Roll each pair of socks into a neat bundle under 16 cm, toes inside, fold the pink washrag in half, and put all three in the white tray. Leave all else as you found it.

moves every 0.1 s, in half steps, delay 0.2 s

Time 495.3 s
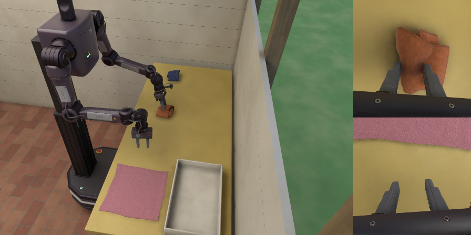C543 R464795505500600490400500501042e374739516 L492813613525595479477485404035e399737652

hold
hold
hold
L498498498
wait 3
L494480503500498498506
L487458509500498498509
R499498506 L479440512500502500500
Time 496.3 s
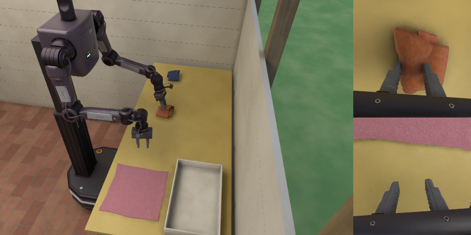C543 R465795505500600490400500501042e374739516 L492812613525595479478485404035e398737652

R500498518 L473428510502510500508
R506500545 L470442499506526501500
R512500573 L469464487508542501500
R514498594500498500500 L468484475512556501500
R514500600 L469496469514566501497
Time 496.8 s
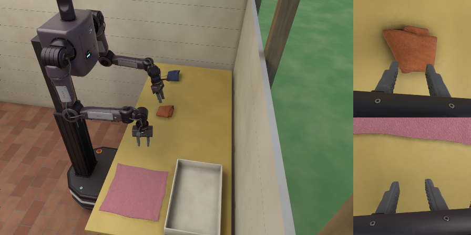C543 R466796512500600490400500501042e375739517 L486797614524595479465488407044e394738650

R511500581 L467500467514570501500
R505498555 L465498467514568501500
R500498524 L465498469514568501500
R497498506 L467496465514568501500e557484513
L471496467512560501500e578464547
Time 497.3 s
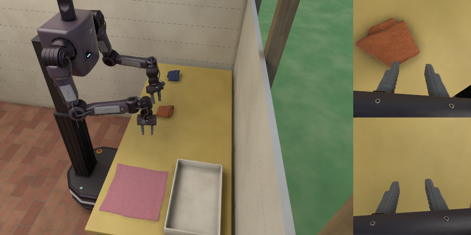C543 R469796533500599490400500500042e380739519 L478796605510598481417498445041e403737651

L474498476512554501500e586454556
L477502484510546501500e573458538
L481500488506536503500e553468519
L487498491504522502500e532480505
Le516490499
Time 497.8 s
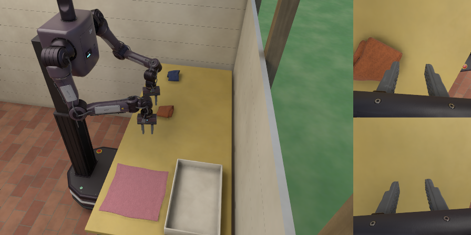C543 R469796533500600490400500501042e380739519 L471796598502599489400501494041e421727661

hold
L498498498
hold
B501498499
L498498500 B502491497
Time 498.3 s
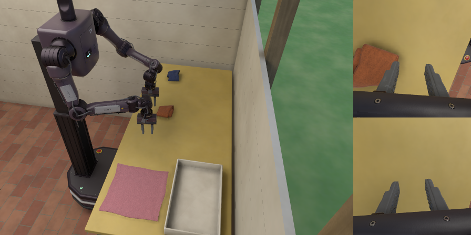C543 R469796533500600490400500500042e380739519 L470796598500600490400500500041e422726661

B504481494
B507470490
B509461487
B511453484
B512447482
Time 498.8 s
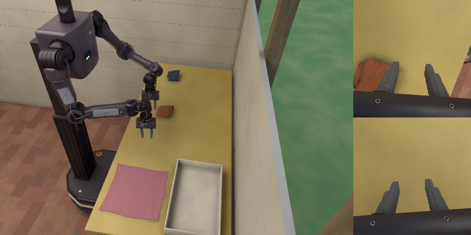C543 R468795514500599490400500504042e379739506 L471795578500599490400500504041e426726646

B512442480
B513440480
B513439479
B513438479
B513440480
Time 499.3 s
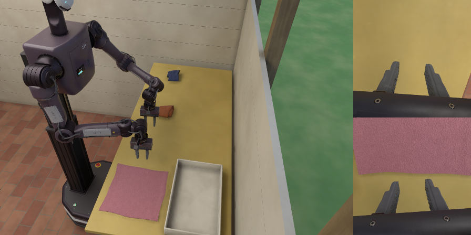C543 R464795476499600490401500511042e374739472 L472795541499599490401500511041e431726609

B513444481
B511449482
B510456485
B508464488
B506473491
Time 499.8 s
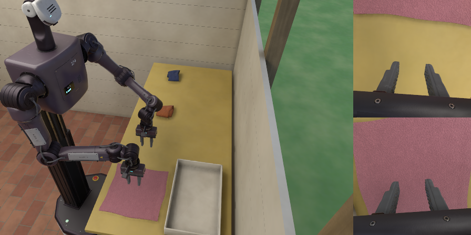C543 R457796438499600491402500518042e367739441 L469795502498600491402500518041e434726573

B504483494
B502493497
hold
hold
hold
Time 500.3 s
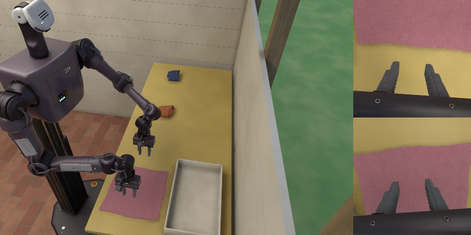C543 R455795428498600490402500520042e365739432 L468795492498600490402500520041e434726564

hold
hold
hold
hold
hold
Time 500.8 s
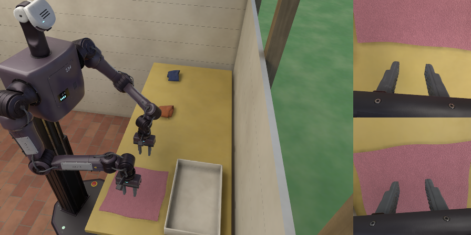C543 R455796428498600490402500520042e365739432 L468795492498600490402500520041e434726563

R495512494 L496512496e508496499
R494528487 L491528489e512494499
R491548475500498500500 L488548481500498500500e503500490
R490564467 L485564475
R488572463500498500500 L483570472500498500500
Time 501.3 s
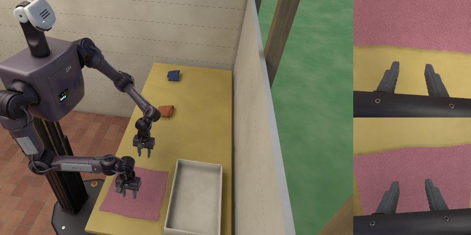C543 R454804424498599490402500519042e364739432 L467804489498600490402500519041e435725563

R488568465 L483568474
R491552473500498500500 L486554479500498498500
R494532483 L489534487
R497514492 L493516493
hold
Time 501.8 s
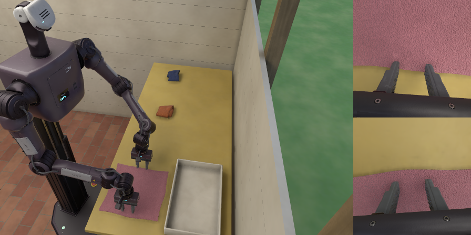C543 R452818417498600490402499518042e366738432 L464818483498600491402500518041e433728557

hold
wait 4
R496498498
hold
hold
hold
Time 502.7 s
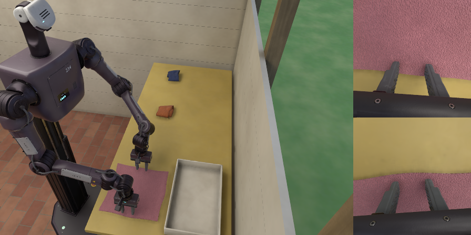C543 R452818417498599490402500518042e366738432 L464819483499600490402500518041e433728557

R498506500500498498500 L498504500
R500512502 L498510500498498502500
R498514502 L498514498
R500512500500500500460 L498512500500500500460
R498506498500500500490 L498506500
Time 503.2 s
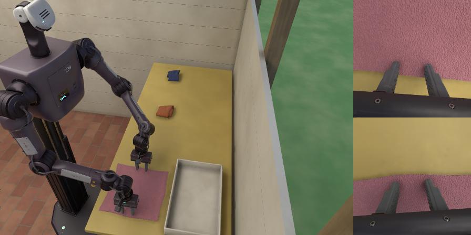C543 R452821417499599490401500517042e366738432 L464821483498599490401499517041e432728556

R498504498500500500490 L498504502
R498506498500500500490
R498504498500500500490
R496504498500500500490 L496504502
R496504498500500500490
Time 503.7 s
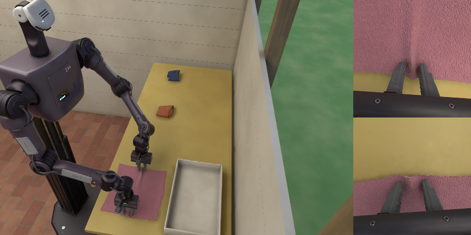C543 R452821416499600490401501517032e367738432 L464821483498599490401500517008e433728556

R496504498500500500490
R494504501500500500492
R494504501500500500490
R494504501500500500490
R494504501500500502490
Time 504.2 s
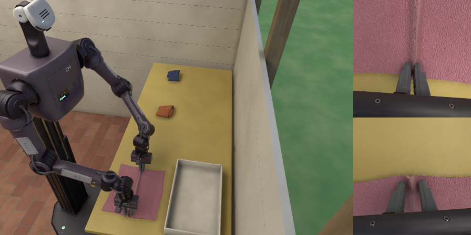C543 R452821416499600490401501517022e367738432 L464821483498599490401500517005e433728556

hold
R496504498500500500495
R496504498500500500494
R496504498498500500494
hold
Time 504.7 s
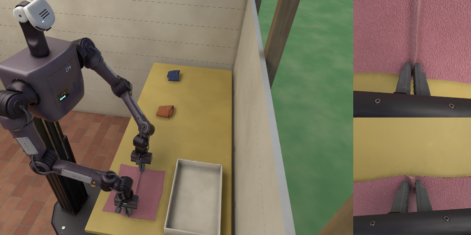C543 R452821416499600491401501517005e367738432 L464821483498599490401500517005e433728556

hold
R498490498500500498500 L500488502500500496500
R500472498499502494500 L504468502499500490500
R508444497496502484490 L510440499496500482500
R512420499496500478500 L514418498496500478500
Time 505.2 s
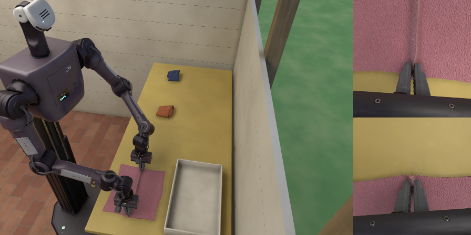C543 R453817416503599490402505518005e365739432 L465816483503599489402505517004e432728558

R516406498495500474500 L516406498497500474500
R520400496495500472500 L520402498497500472500
R526396495494500468500 L526396497494498468500
R527394493494500468500 L530392495494498468500
R527392493494500468500e480498480 L530392495494500468500
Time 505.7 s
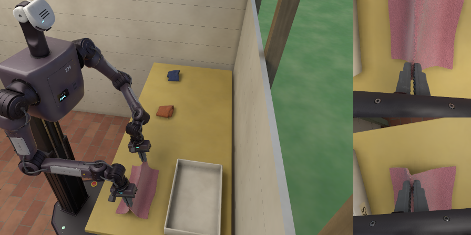C543 R459790415529595485406531517005e353739431 L470789482529594484406531516004e432725569

R525396493492500469500e483496478 L528396495494500468500
R520418496495500474500e491498487 L520418498497500474500
R514444498498500482500e497498492 L512444499498500484500
R506472499e502500496 L506472499499500492500
Re504500498
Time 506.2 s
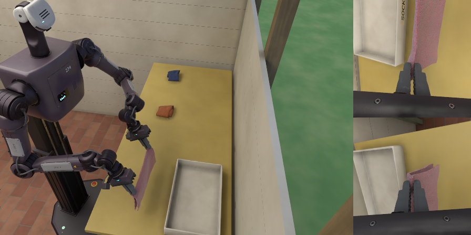C543 R464769414548586482415551515005e349738427 L476768481548586481415551514004e434722572

L498498500
hold
hold
hold
R498498498
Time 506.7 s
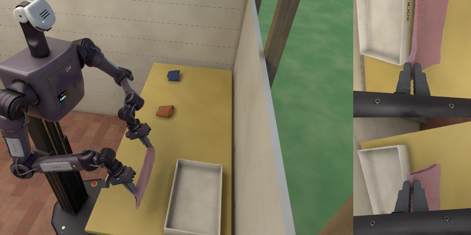C543 R465768414549585482416551515005e349738427 L477767481549585481416552514004e434722572

hold
hold
L496498500
B501500500
B508502502
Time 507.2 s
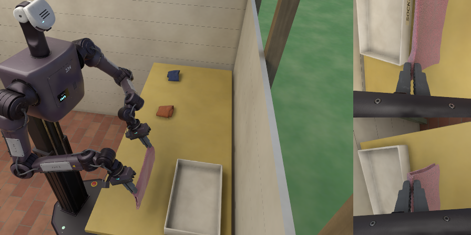C543 R465768414549585482415551515005e349739427 L476767481549585481415552514004e434722572

B520504506
B531506509
B538508510
B542509511
B541509511
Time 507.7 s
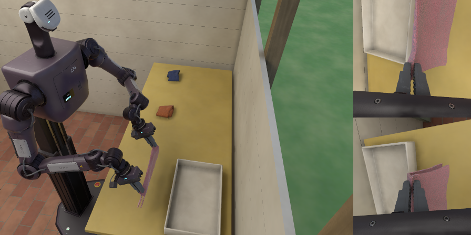C543 R482768415549585483415551513005e363739425 L492767481549585482415552512004e445722572

B534508510
R488494503 B524505507
B513503504
L490494501
hold
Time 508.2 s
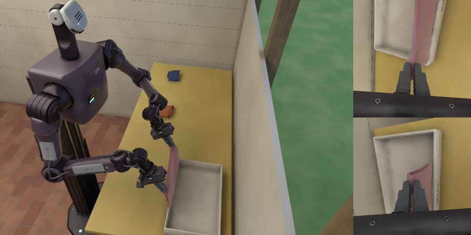C543 R499768417549586484415551510005e381738423 L507768483549585483415551510004e458723573

hold
hold
hold
hold
hold
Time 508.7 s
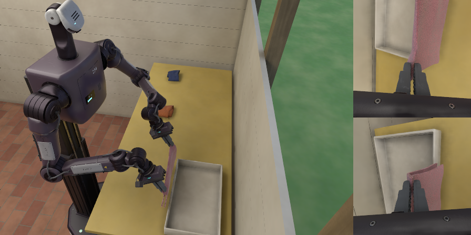C543 R498768416550585485415551510005e382739423 L506767483550585484415551510004e459722572

hold
hold
hold
hold
hold
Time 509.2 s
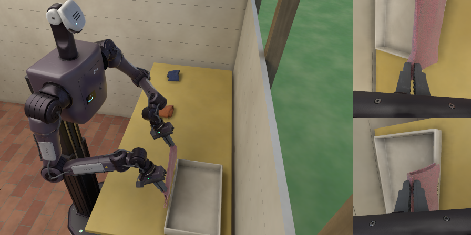C543 R498768416550585485415551510005e381738423 L506767483550585484415552510004e459722572

hold
hold
hold
hold
R516498497 L518498495
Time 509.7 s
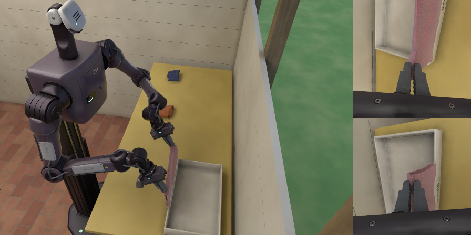C543 R498768416550585485415551510005e382739423 L506767483550585483415552510004e459722572

R538498492500502498500 L541498490500502498500
R565496484500502496500 L569498484500502496500
R587496481500502496500 L591498481500502496500
R597496479498502494500 L601498476500502496500
R597496477498502494500 L603496476500502494500
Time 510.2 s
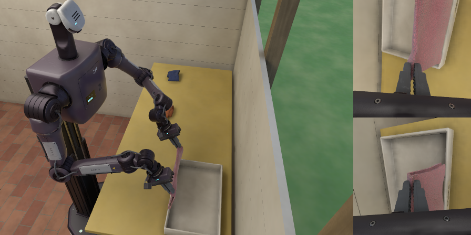C543 R515768413551585484416553512005e395738424 L524767479551584483416553511004e466719569

R595496477498502494500 L601498476498504494500
R593500479500502494500e588470491 L599502479498504494500
R587516483500502494500e584464493 L593516481
R583530485 L585530483
R577542488 L579542488
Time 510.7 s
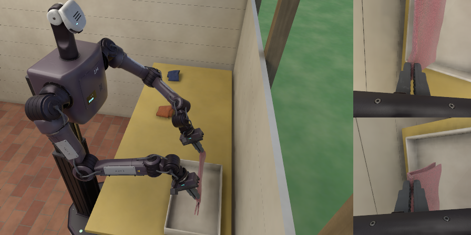C543 R541771407553583482418556513005e419731422 L551771473553583482418555513004e477712558

R567550488500500500500 L568550490
R536560494500500506500 L536558494500500504500
R500566500501500510500 L500566500503500510500
R466570506503500514500 L468570506503500514500
R444572509503500518500 L446572509503500518500
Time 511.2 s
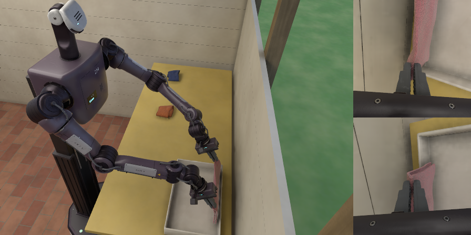C543 R552788405548586482415551513005e436720424 L562787472548586482415551513004e480711545

R434570510503500522500 L434570510503500522500
R430568510503500524500 L433568512503500524500
R430566510503500524500 L434566510503500524500
R432564510503500522500 L434564510503500522500
R442554509503500518500 L442554509503500516500
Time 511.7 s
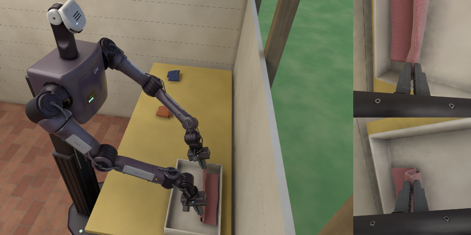C543 R537805408532594485407534514005e434722426 L547805474532594485407534514004e476716541

R452542507503500512500 L452544509503500512500
R466528504 L466528506
R478516503500500502526 L480516503500500502526
R488502503 L490504505
R494494500500500500500 L494494502
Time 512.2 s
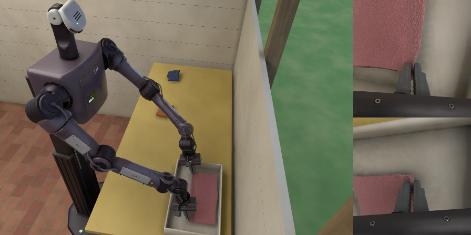C543 R526817409523596486404525515005e432724427 L536817475523596486404525515004e473719539

hold
R496496500
hold
hold
hold
hold
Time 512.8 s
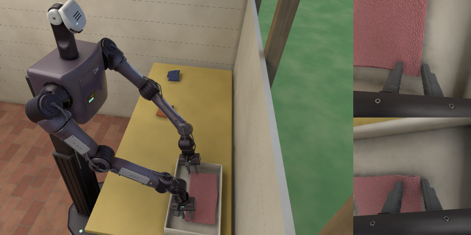C543 R526816409523596486404525515031e431725427 L536816476523596486404525515030e473719540

hold
hold
R496494502
Re506496492
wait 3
R492482500 L494482502
R486462503 L488462503
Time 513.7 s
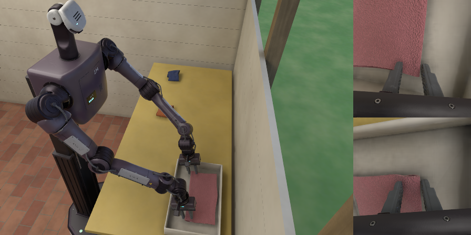C543 R526816410523596486404525515031e431725425 L536816476523596486404525515030e473719540

R476438503 L478438505
R468418506500500500513 L470420508500500500513e504494542
R459416518498494502500 L477414521498494502500
R452424537496486502528 L488422539496486504528
R443438563492476504500 L510438568494474506500
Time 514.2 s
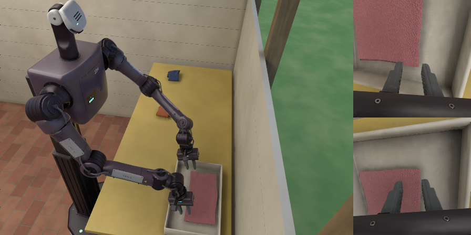C543 R519799411523596486404525513031e417733425 L531799478523596486404525513030e472719552

R439450584488468509540 L531450590490464507540
R435456596489462511540 L542454602488460509528
R433456600489460511540 L546454606486460509528
R433458600486460509540 L544456606486458509500
R433458598486460509540 L544456606488458509515
